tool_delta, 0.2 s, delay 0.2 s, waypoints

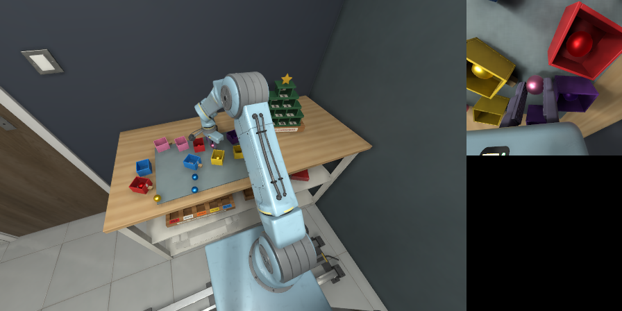R -115 576 598, 0 100 0, -75 0 66, 27. Base. Camera 626, 0 75 66, 100 0 0

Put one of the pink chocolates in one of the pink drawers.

R517527453500500500497
